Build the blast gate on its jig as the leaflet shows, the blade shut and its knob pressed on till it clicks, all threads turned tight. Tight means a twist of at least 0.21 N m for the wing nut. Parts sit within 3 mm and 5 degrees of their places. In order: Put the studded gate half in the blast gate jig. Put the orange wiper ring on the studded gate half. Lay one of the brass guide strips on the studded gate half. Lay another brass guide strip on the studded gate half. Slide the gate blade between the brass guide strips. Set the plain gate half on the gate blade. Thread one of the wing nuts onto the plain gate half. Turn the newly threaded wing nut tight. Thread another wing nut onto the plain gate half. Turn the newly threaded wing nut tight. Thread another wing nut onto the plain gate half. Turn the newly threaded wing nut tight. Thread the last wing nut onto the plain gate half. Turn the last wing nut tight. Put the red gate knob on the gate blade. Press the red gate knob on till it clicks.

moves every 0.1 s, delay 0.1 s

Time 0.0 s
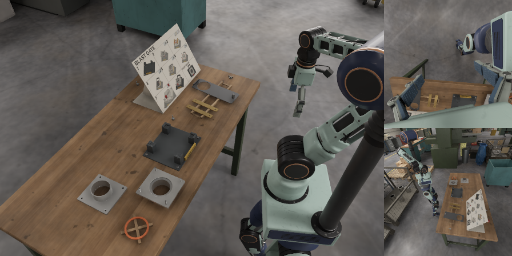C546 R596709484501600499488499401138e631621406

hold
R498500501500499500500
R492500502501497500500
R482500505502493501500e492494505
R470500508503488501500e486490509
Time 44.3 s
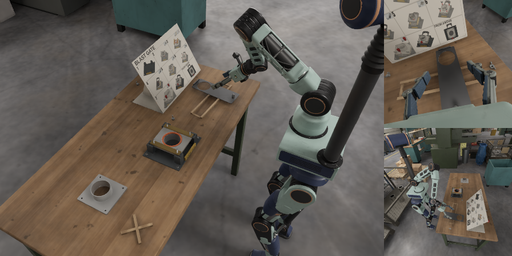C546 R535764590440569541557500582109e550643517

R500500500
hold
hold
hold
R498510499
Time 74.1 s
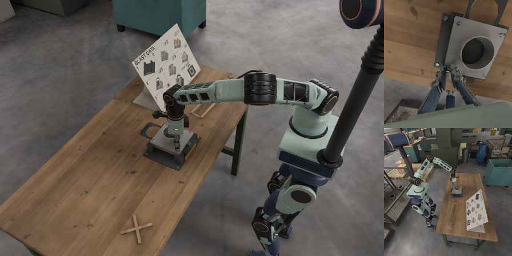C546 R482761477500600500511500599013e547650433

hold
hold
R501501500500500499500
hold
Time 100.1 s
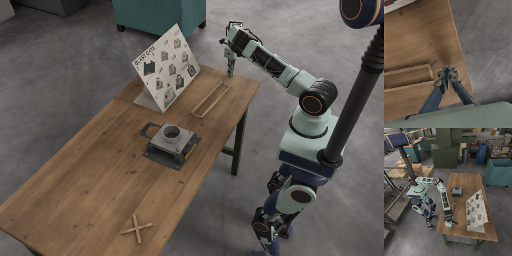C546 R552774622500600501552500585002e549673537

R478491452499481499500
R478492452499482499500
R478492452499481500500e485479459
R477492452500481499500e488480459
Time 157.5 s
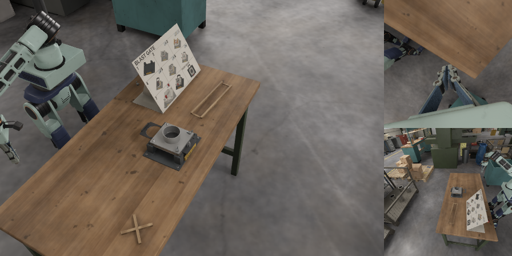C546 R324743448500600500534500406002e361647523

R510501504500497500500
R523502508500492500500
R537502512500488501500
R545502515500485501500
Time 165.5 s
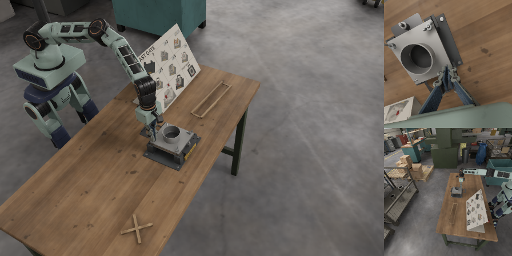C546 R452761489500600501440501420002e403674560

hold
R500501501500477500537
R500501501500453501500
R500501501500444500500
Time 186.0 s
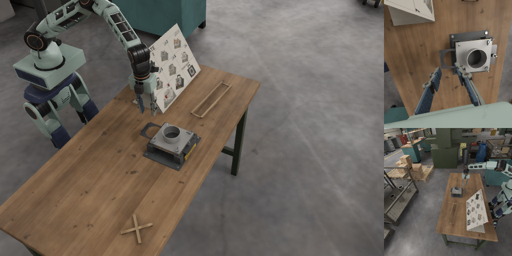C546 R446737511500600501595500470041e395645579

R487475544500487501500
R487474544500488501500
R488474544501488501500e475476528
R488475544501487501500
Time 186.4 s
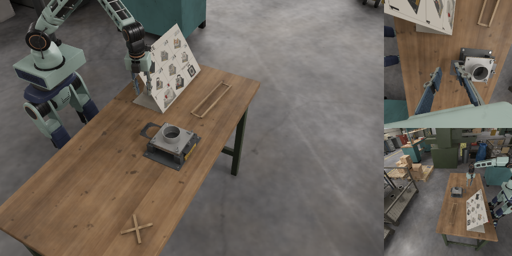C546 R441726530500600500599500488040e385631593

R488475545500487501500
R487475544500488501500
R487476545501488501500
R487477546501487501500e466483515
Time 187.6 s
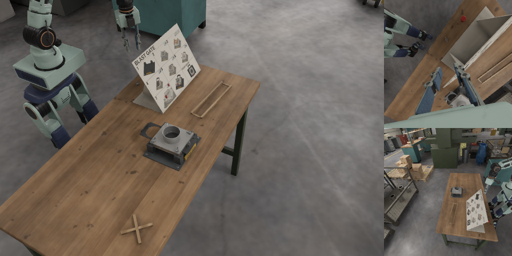C546 R425712591500600500589500546037e346613619

R496548520500495500500
R496548519501495500500e514512515
R495548518501495500500e516514516
R496548518500495499500e516514515
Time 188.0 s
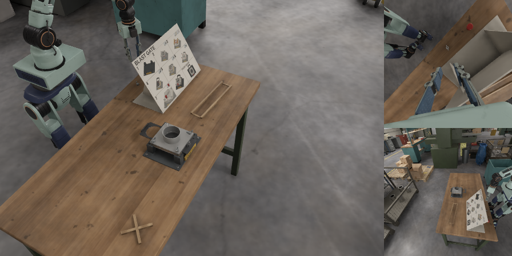C546 R422732600499600500584501554037e351617625

R496548517500495499500e517515513
R495549516501495499500e520518512
R497546514501496499500
R497540512500497499500
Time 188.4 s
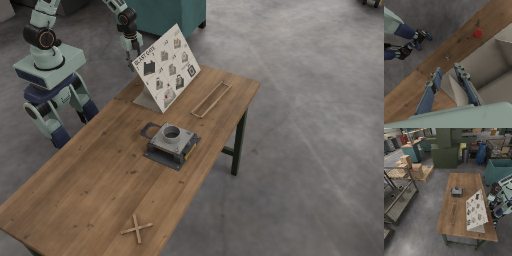C546 R420754608499600500580501560037e360625632

R497528509
R498517505501499500500
R500507502501499500500
hold
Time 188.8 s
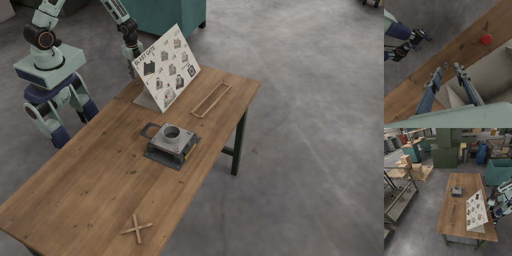C546 R419767611499600500578501563037e366631635

R500500501
hold
R499501499
R498506497500501500500
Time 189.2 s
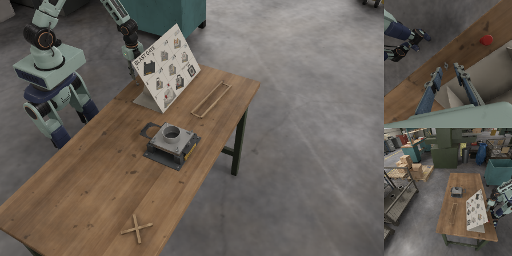C546 R419768612500600500578500563037e366631634

R497511495500502500500
R498514496
R499515497500501500500
R499515499
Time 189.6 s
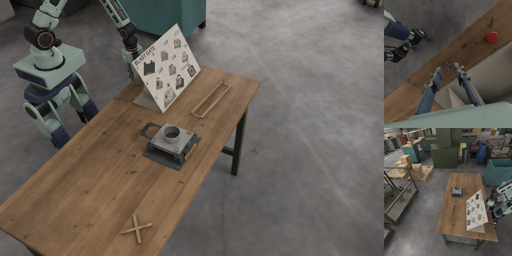C546 R418772610499600500579500561037e369633634

R500513500
R500507500
hold
hold
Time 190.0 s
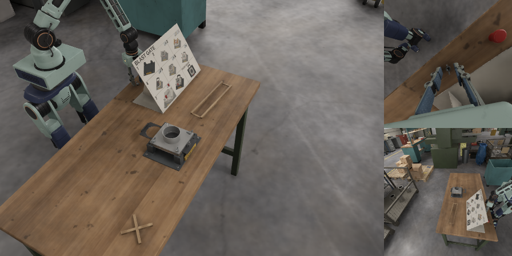C546 R418777610499600500579501561037e372636634

R500500500500500500463
hold
hold
hold
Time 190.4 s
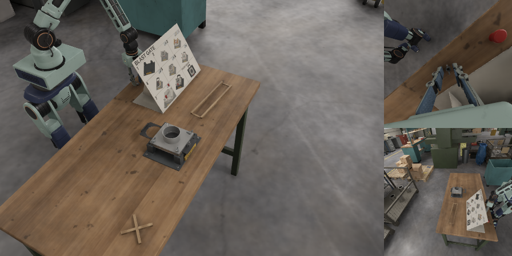C546 R418777610499600500579501561025e373636634

hold
hold
hold
hold
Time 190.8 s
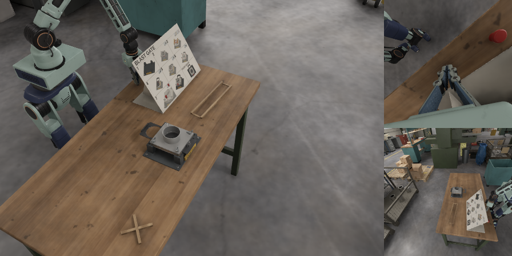C546 R418777610499600500579501561002e372636634

hold
hold
R501487499
R501473498
R501460495500501500500
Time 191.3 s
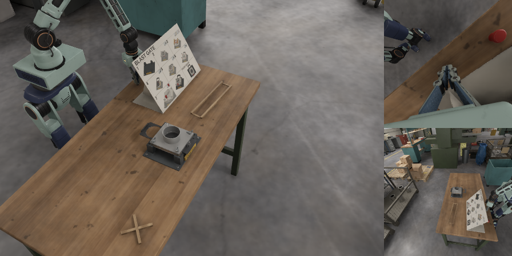C546 R418775610500600500579500561002e371634634

R503453492
R505448490
R505449489499501501500
R506448487499502501500
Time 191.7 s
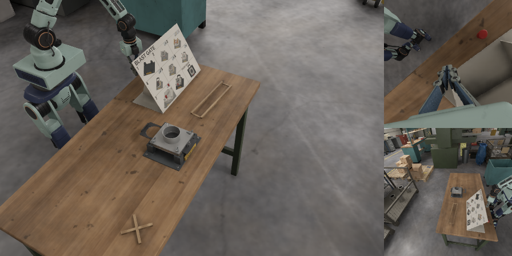C546 R420756607500600500580500560002e361624629

R507450485e481485489
R509450483500502500500e484487488
R509450482500502500500
R509450482499502501500
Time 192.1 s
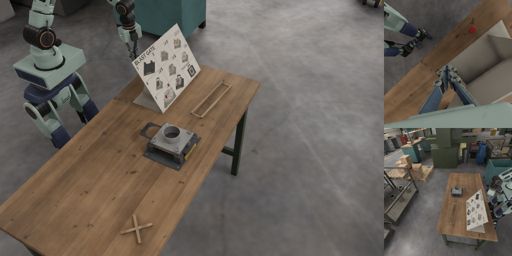C546 R423734600500600500581500558002e351616624

R510451480499502501500
R513456475500503501500
R515463469500504500500
R520476461500504500500e521506495
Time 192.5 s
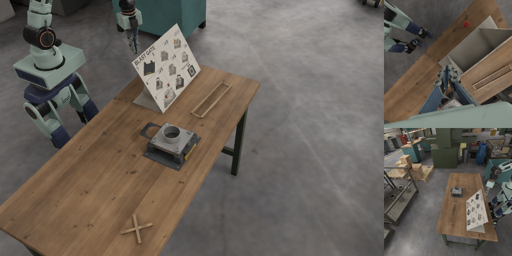C546 R427713592500600500583500555002e348612617

R523489455499505500500e532513497
R524505454499505500500e538516494
R523515455499505500500e539518490
R522523457500504499500e539520488
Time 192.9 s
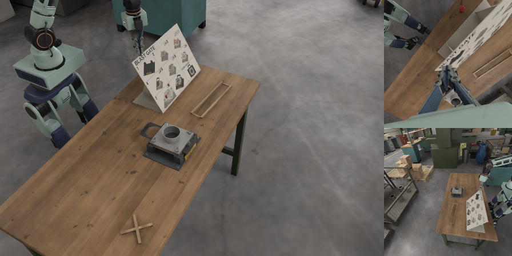C546 R436707574499600500587501549002e361617614

R521528460500504499500
R521531462499504499500
R521532461499504499500
R520532462499504498500
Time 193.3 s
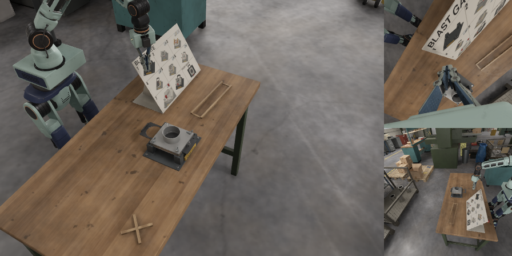C546 R445719556498600500590501543002e378627607

R520532462499505498500
R521532462500504499500
R520532462500504499500
R520532462499504499500
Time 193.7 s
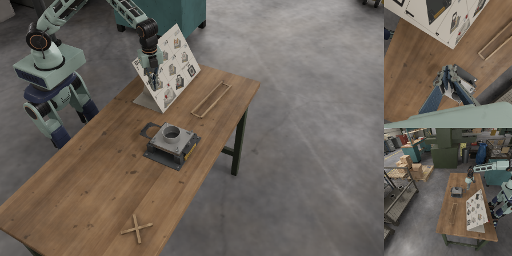C546 R453733539498600500593501537002e392639596

R520531463499504498500
R520531464499504498500
R518529466500504499500
R514524475500503499500
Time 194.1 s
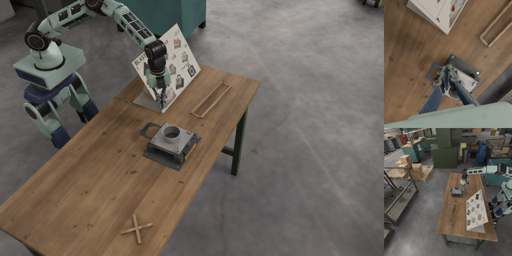C546 R461746522499600500595501532002e401654582

R509519485
R504510495
R501503499
hold
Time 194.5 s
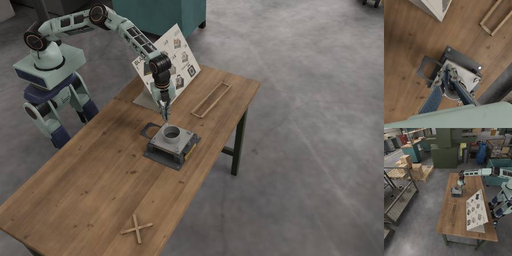C546 R465755514499600500596500529002e403663573

hold
R501504501
R502509501500500501500
R502511501
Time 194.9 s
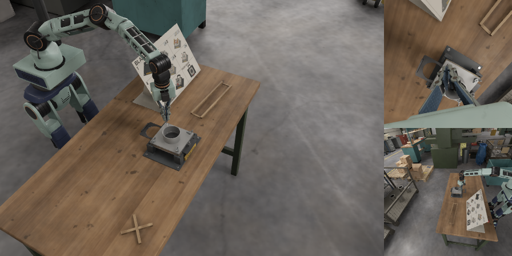C546 R465755515500600500596500529002e404663574

R501511500
R500510500
R500508500
R500509500
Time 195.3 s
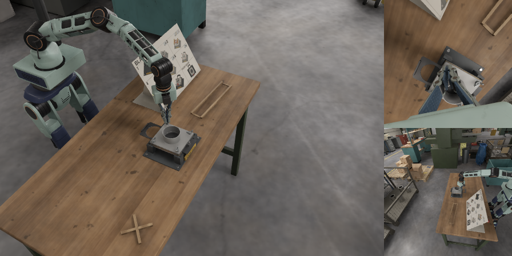C546 R466759515499600500596501529002e404666573

hold
hold
R501502500500524499500
R501502500500547500500
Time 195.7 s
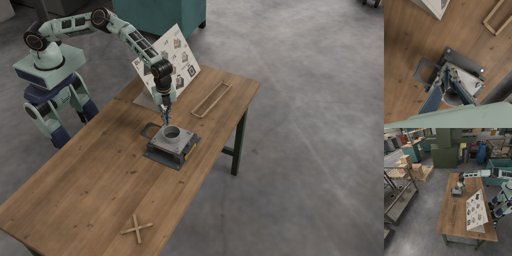C546 R466761515499600500596501529002e405667573

R500502500500554500500
R500502500500555500500
R500502500500556500500
R499502500501556500500
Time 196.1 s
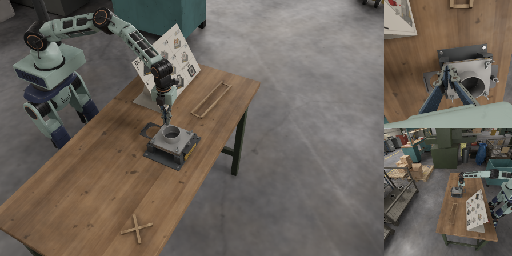C546 R466761515499600500590501456002e406669575

R499502501501556500500
R499503501501556500500
R498503501501556500500
R498503502501555500500
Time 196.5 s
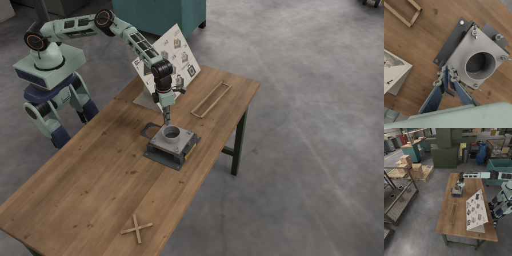C546 R466761514499600500526500403002e407672576

R498503502501557500500e504510505
R499503502501549500537
R499503502501509501500
R500502502500468500500
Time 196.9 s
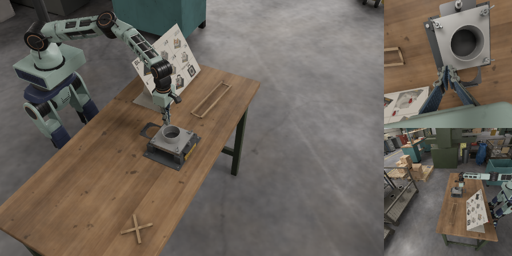C546 R466761514500600501450500413004e408675578

R499501500500449500500
R500501499500445500500
R500500499500445500500
R500499500499445500500
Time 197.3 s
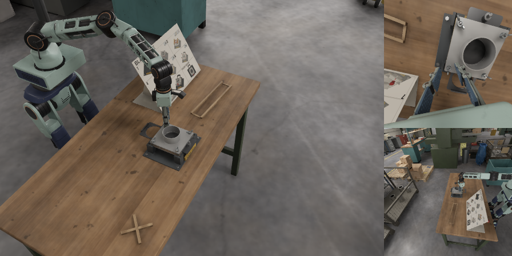C546 R466761515499600501511501401043e407673577

R500498500499445499500
R500499500500445500500
R500500499500446500500
R501500500500444500460
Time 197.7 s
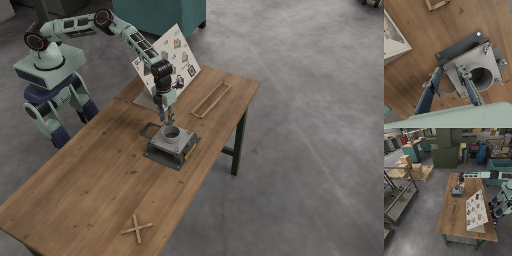C546 R466761515499600500581501441043e406670575

R500499501500445500460
R500499500500453500460
R500500499500492500465
R501500499500533500500
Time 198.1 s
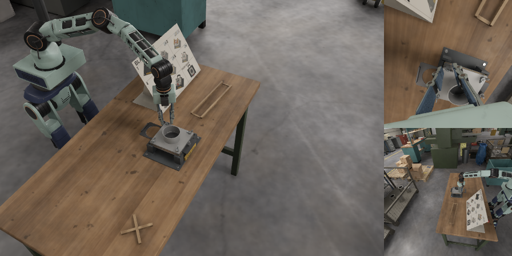C546 R466761515499600501598501517026e405667573

R501500500500553500500
R500500501500555500500
R500500501500556500500
R499500501500555500500
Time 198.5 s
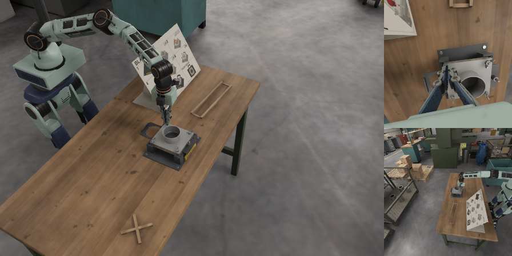C546 R466761515499600500589501455002e406669575

R499500501500555500500
R499500501501555500500
R499500501501555500500
R499500501501556500500
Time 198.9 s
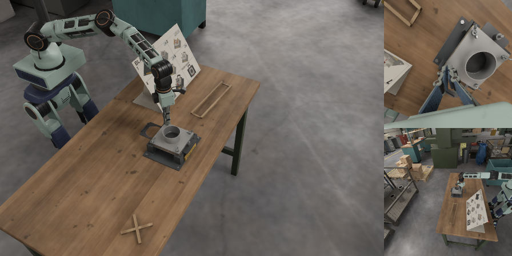C546 R466761514499600500527501404002e407672576

R499500502501556500500
R499500502501552500500e502508507
R499500502500532500500
hold
